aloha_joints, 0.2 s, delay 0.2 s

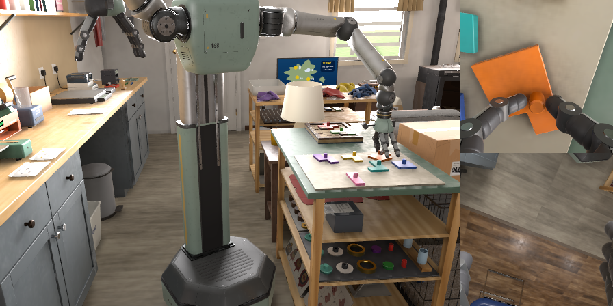R joints -6 139 1 98 -73 47 19, 430 -505 1295, 0 0 -100, 0 100 0, 126, tips 0 -75 145, 23 74 147, 0 74 147, -23 74 147. L joints 81 75 -124 78 -47 5 73, 395 600 819, 0 1 -100, -92 39 0, 18, tips 0 19 145, 23 -102 129, 0 -17 146, -23 -103 129. Torso joints 840. Base. Camera 1422 -739 1365, -82 47 -33, 50 86 -2
[1.405, 1.307, -2.165, 1.370, -0.817, 0.085, 1.283, 0.14, 0.000, 0.019, 0.145, 0.023, -0.102, 0.129, 0.000, -0.017, 0.146, -0.023, -0.103, 0.129, -0.102, 2.432, 0.018, 1.715, -1.274, 0.825, 0.330, 1.00, 0.000, -0.075, 0.145, 0.023, 0.074, 0.147, 0.000, 0.074, 0.147, -0.023, 0.074, 0.147, 0.840, 0.000, 0.000, 0.000]

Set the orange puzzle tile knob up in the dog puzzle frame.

[1.410, 1.310, -2.163, 1.368, -0.824, 0.089, 1.276, 0.00, 0.000, 0.013, 0.145, 0.023, -0.102, 0.130, 0.000, -0.012, 0.146, -0.023, -0.103, 0.129, -0.102, 2.432, 0.018, 1.716, -1.274, 0.825, 0.330, 1.00, 0.000, -0.075, 0.145, 0.023, 0.074, 0.147, 0.000, 0.074, 0.147, -0.023, 0.074, 0.147, 0.840, 0.000, 0.000, 0.000]
